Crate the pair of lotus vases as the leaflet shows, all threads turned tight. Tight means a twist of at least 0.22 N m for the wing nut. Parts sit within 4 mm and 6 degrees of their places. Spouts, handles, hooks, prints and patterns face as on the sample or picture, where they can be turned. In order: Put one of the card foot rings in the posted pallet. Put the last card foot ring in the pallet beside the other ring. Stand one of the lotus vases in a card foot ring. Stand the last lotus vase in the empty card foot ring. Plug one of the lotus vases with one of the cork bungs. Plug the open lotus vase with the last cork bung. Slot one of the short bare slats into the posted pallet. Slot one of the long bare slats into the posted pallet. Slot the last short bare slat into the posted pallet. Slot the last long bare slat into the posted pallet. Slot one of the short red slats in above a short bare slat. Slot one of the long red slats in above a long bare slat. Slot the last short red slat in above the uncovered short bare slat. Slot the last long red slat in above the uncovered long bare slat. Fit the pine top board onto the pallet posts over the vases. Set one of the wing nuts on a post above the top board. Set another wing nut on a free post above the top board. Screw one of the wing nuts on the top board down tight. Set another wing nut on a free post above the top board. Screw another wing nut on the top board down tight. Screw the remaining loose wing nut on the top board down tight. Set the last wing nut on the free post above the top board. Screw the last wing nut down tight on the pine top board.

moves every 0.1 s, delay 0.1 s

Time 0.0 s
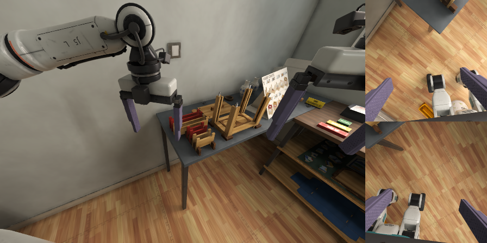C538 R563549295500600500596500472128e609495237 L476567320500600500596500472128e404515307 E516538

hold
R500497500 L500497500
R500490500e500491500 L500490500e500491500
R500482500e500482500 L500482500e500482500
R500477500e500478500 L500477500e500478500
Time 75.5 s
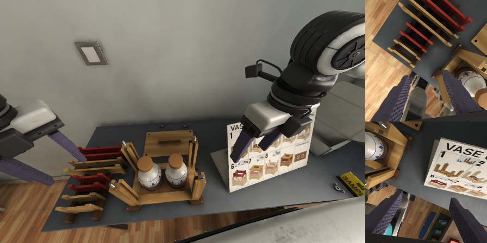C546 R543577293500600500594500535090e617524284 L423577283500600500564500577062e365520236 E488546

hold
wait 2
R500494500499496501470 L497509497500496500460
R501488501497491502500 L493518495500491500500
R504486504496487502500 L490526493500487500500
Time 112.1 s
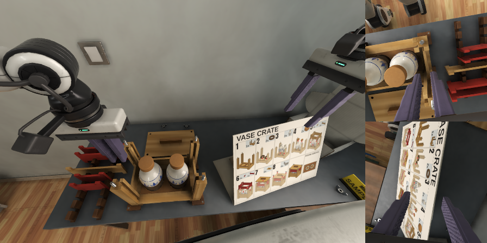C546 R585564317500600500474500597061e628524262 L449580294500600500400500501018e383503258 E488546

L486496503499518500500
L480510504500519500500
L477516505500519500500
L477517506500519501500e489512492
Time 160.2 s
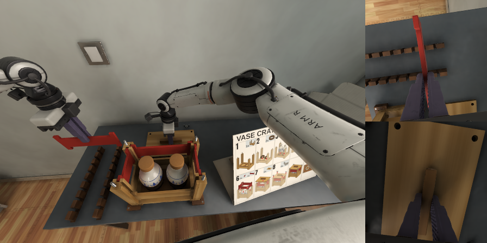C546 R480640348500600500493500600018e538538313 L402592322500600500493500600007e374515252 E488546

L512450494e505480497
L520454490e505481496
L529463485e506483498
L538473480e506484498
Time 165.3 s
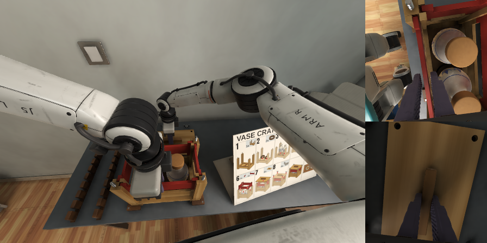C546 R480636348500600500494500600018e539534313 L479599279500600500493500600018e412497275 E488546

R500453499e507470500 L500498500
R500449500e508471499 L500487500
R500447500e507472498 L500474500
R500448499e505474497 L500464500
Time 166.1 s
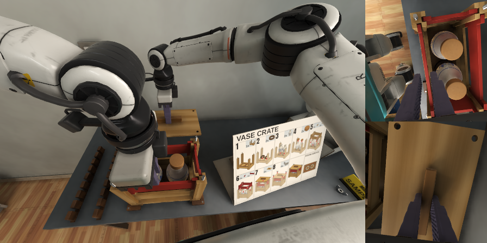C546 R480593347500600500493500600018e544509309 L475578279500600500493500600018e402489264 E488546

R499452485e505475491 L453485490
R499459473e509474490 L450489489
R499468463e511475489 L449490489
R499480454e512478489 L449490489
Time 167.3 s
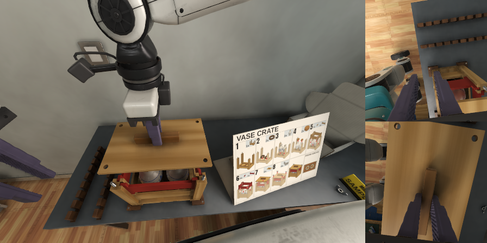C546 R479571298500600501493499600018e552486297 L426564269501600500494500600030e366508225 E488546

R500518496e495505504
R500511500 L500500500
hold
hold
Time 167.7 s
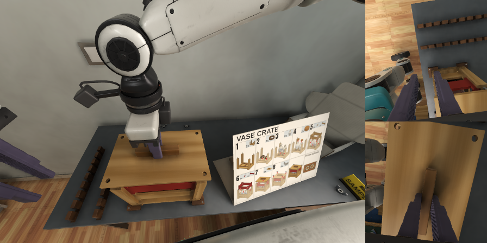C546 R479578295500600500493500600018e550488298 L426565269500600500493500600030e366508225 E488546

hold
R500501500
R500504501
R500507500
R500507500
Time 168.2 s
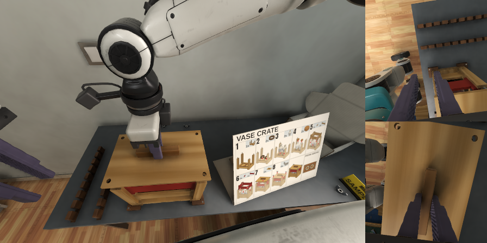C546 R479580296500600500493500600018e550488299 L426565269500600500493500600030e366508225 E488546

R500507500
R500507500
R500508500
R500508500
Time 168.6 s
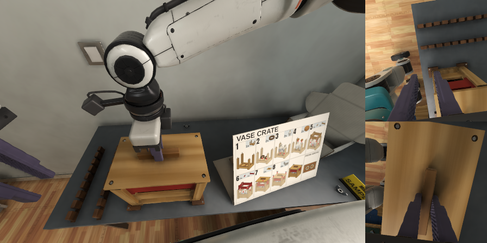C546 R479583296500600500493500600018e549490300 L426565269500600500493500600030e366508225 E488546

R500507500
R500506500
R500504500
hold
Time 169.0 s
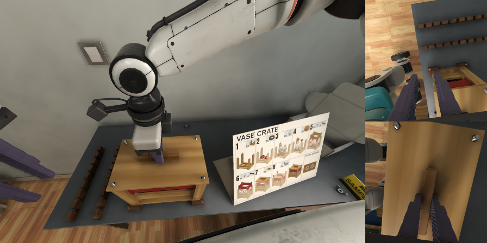C546 R479586296500600500493500600018e548491301 L426565269500600500493500600030e366508225 E488546

hold
R500501500500500500520
hold
hold
hold
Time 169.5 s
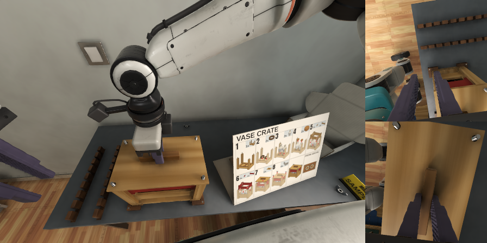C546 R479587296500600500493500600037e548491301 L426565269500600500493500600030e366508225 E488546

hold
hold
R500492500e501495496
R500479500e505490493
R501470503500503501515e509489493
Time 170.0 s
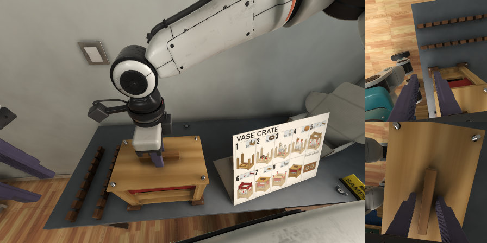C546 R479584296500600500493500600038e549489299 L426564269500600500493500600030e366508225 E488546

R502468509500509501500e513489493
R506480521500514502500e514494496
R510499537501517503500
R513512548501518503500
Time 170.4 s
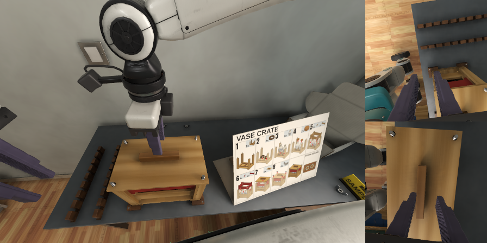C546 R481574303497600501509499600050e556487298 L426564269500600500493500600030e366508226 E488546

R514517551502518502500e511512509
R514517550502518502500e508511507
R513516549502518503500e508512507
R514516550502518503500e506513508
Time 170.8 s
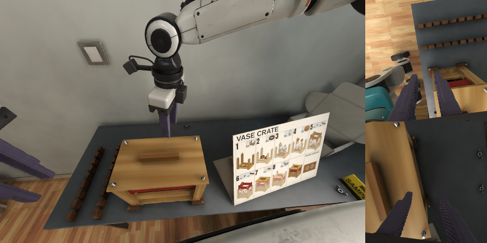C546 R487581324494600504536499593053e560493302 L426564269500600500493500600030e366508225 E488546

R514516551502518502500e503514509
R514515550502518502500e501515509
R514515550503518503500e503521511
R514516550503518503500e503526512
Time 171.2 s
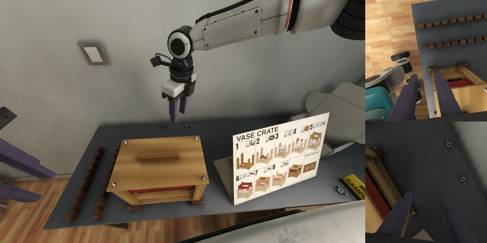C546 R493588346492599508560499580053e562501306 L426565269500600500493500600030e366508225 E488546

R514517549502518503500e498524511
R513519546502518502500e494522509
R511524540503518502500e494527510
R508531532503518502500
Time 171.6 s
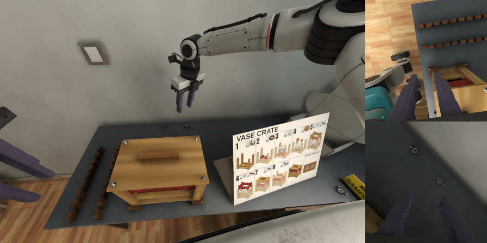C546 R499596367491599513580499560053e560512311 L426564269500600500493500600030e366508225 E488546

R506537525503518502500
R504543516504518502500e495528507
R502548508504518501500
R501549503503517501500
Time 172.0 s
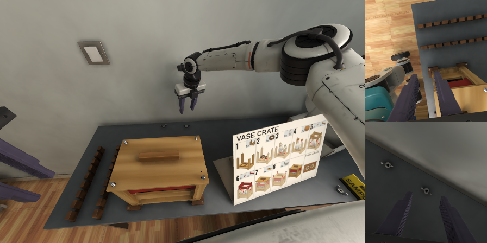C546 R502613377493598519594500535053e557525314 L426564269500600500493500600030e366508225 E488546

R500546502503516501500e493530503
R500539501503512501500e494526502
R500529500502507501500
R500517500
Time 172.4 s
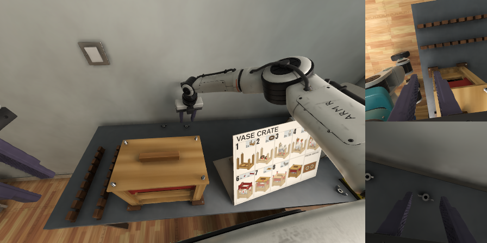C546 R502632377496597524599500515053e554535315 L426565269500600500493500600030e366508225 E488546

hold
hold
hold
hold
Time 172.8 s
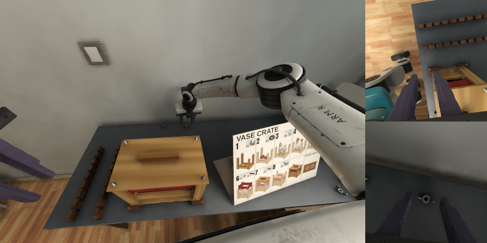C546 R502635378496597524599500514053e554536315 L426564269500600500493500600030e366508225 E488546

R500507500500501500500
R501515500
R501517500
R500514500
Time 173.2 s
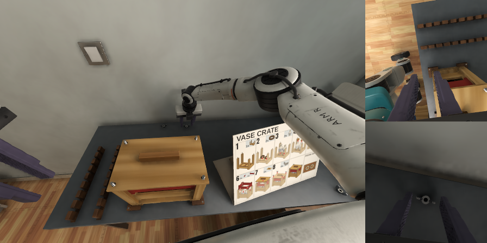C546 R503640378497597524599500513053e553540314 L426564269500600500493500600030e366508225 E488546

R499508500
hold
hold
R501500500500500500460
R501500500500500500460
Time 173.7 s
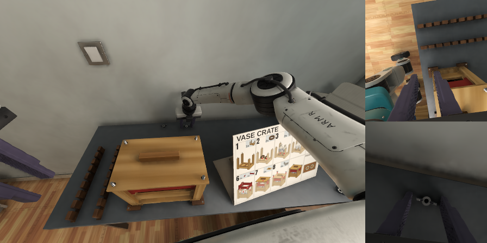C546 R502642378497597524599500513053e552542314 L426564269500600500493500600030e366508225 E488546

R500500500500500500460
hold
R500500500500500500460
R500500500500500500490
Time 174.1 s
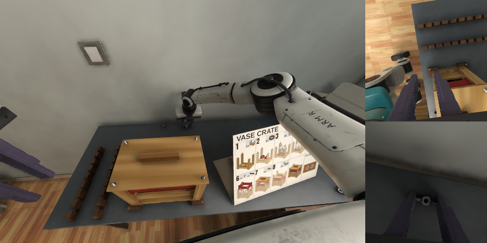C546 R503642378497597524599500513038e552542314 L426564269500600500493500600030e366508225 E488546

R500500500500500500490
R500500500500500500490
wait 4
R500487500 L488500497
R499474499 L474500494
R493465491500499500500 L463500491
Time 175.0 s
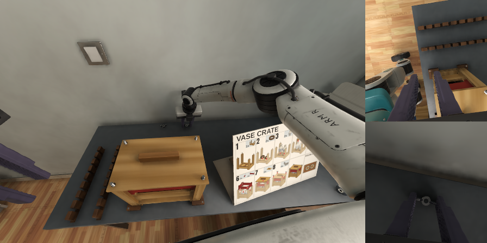C546 R502637377496597524599500513037e554538315 L421564268500600500493500600030e364512221 E488546

R486464482500498500500e504469500 L457500490
R479465475499497499500e497468498 L457500491
R474469469499497499500e494472497 L460500492
R472471466499498500500e494474496 L469500493
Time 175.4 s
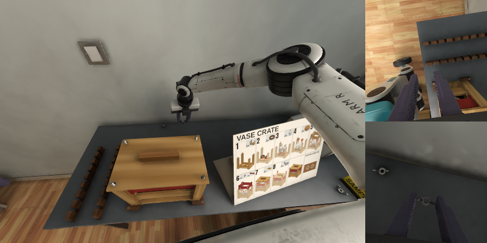C546 R494621367496597524599500517037e554524314 L403564264501600500493500600030e361525208 E488546

R473471466499498500500 L479500495
R473471467499497500500 L489500498
R473471467500497500500
R473471467500498500500
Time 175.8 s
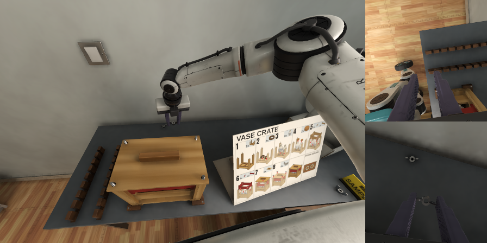C546 R482609352495597524598500521037e550514312 L397565263501600500493500600030e361528205 E488546

R472471466499498500500e485480492
R473471466499497500500e483478490
R473471467500497500500
R473471467500497500500
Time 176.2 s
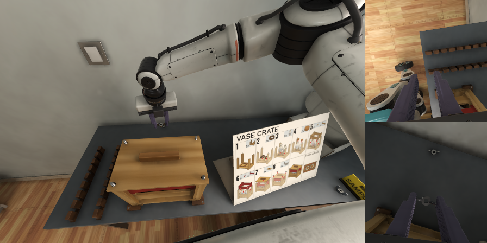C546 R470595338494597524597500524037e543505308 L397564263500600500493500600030e361528205 E488546

R473471466499497500500
R472471466
R472471467500498500500
R473471467500497500500e479485484
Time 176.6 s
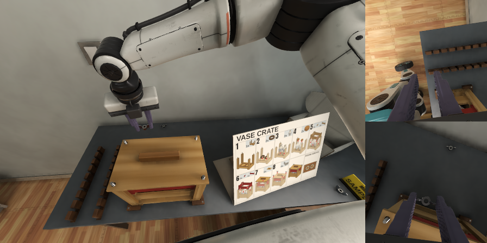C546 R457582323494597523596500528037e535499302 L397564263500600500493500600030e361528205 E488546

R474473468500497500500e479486484
R478486473500497500500e482493488
R483501481e485500493 L500500500
R491512490499499501500e491505499
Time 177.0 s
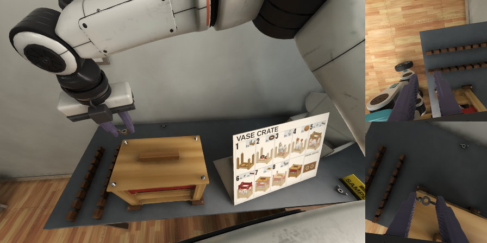C546 R448576311493597523595499531037e526495297 L397564263500600500493500600030e361528205 E488546

R497516497499499501500e497506502
R500512500
hold
hold
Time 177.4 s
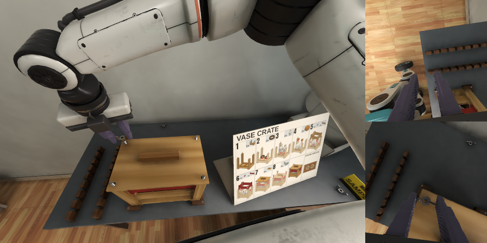C546 R447581310492597523595500532037e525497298 L397564263500600500493500600030e361528205 E488546

hold
Re501506505
Re503517512
Re503526515
Re502530515
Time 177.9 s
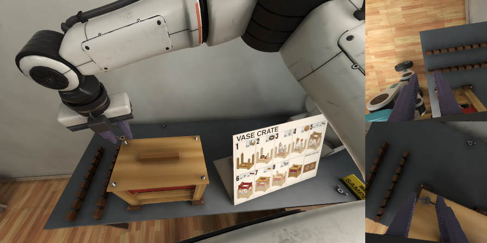C546 R447581310492597522595500532037e526504302 L397564263500600500493500600030e361528205 E488546

Re501532514
Re499531511
Re498530508
R500502500
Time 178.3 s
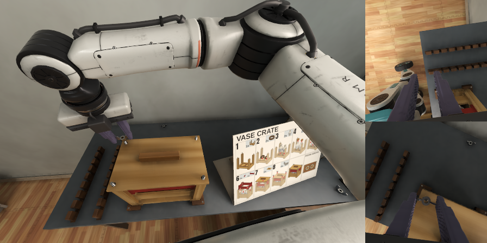C546 R447581310492597522595500532037e527517307 L397564263500600500493500600030e361528205 E488546

R501503501
R501504500501502500500
R500504500500506500500
R500503500500511500500
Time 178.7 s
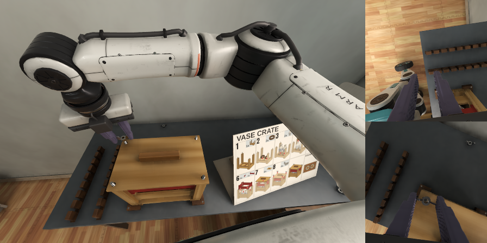C546 R447582310492597523595500530037e526519307 L397564263500600500493500600030e361528205 E488546

R500503500500516500500
R500503499500518500500
R500503500500518500500e490498495
R500504500500518500500
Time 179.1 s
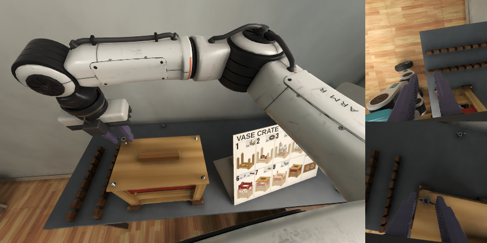C546 R447583310498597524600500506037e522519305 L397564263500600500493500600030e361528205 E488546

R500504500500518500500
R500504500500516500500
R500503500500514500500
R500502500500515500500
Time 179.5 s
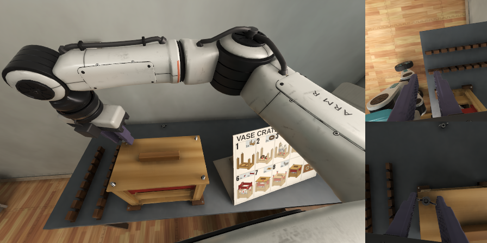C546 R447585310505597524598500480037e518520303 L397564263500600500493500600030e361528205 E488546

R500501500500517500500
R500501500500518500500
R500501500500517500500e491497494
R500501500500510500500
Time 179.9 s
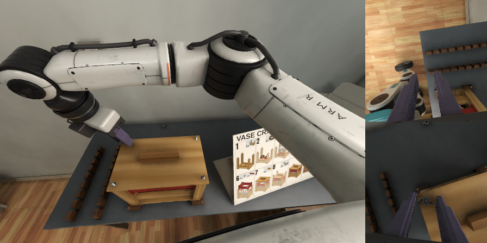C546 R447585311511597522590500456037e515519301 L397564263500600500493500600030e361528205 E488546

R500501500500503500500
hold
R500501500500500500500
hold
hold
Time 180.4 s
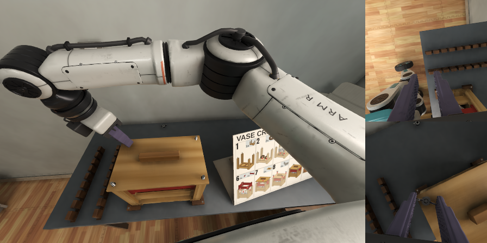C546 R447585310512597521586500450037e514519301 L397564263500600500493500600030e361528205 E488546

hold
hold
hold
hold
R500501500500500500512
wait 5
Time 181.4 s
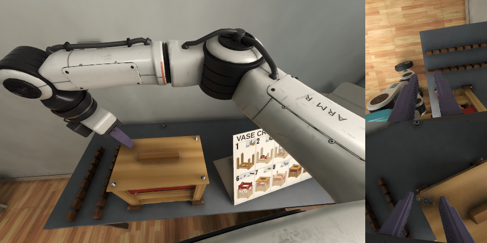C546 R447585310512597521586500450049e514519301 L397564263500600500493500600030e361528205 E488546

R500500500
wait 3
Re500504501
Re500510502
Re500515503
R500494500
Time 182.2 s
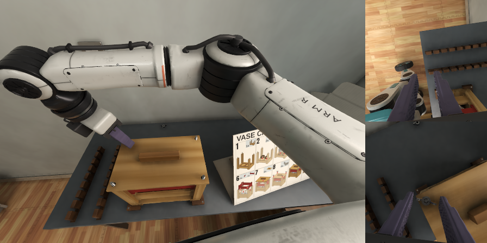C546 R447585310512597521587500450049e514523302 L397564263500600500493500600030e361528205 E488546

R500481500e501490498
R505472501499500500500e507476498
R515470504498500501500e518474504
R528477509497500502500 L503502505500501501523
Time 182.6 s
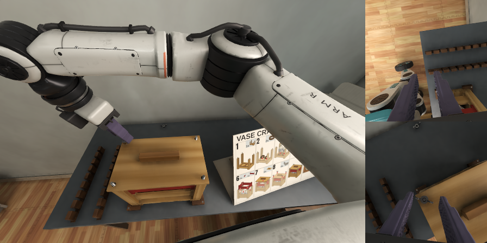C546 R450575311511597520587500450049e518516302 L397565263500600500493500600030e361528205 E488546

R541490513496500502500 L509508516501505502500
R550500516496500501500 L516514527502509503500
R552504517496500501500 L521518535503511503500
R552504516496500501500e555505513 L524521540503513504500e505475537
